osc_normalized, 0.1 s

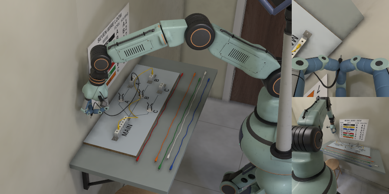R 613 288 180, 18 5 -98, 96 23 18, 2, tips 0 -10 132, 7 4 131, -8 6 133. Base. Camera -9 1444 1254, 26 -75 -61, -94 -34 2

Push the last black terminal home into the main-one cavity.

[-0.080, -0.101, -0.055, -0.038, 0.058, 0.216, 1.00, 0.000, 0.000, 0.000, 0.000, 0.000, 0.000, 0.000, 0.000, 0.000, 0.000, 0.000, 0.000]
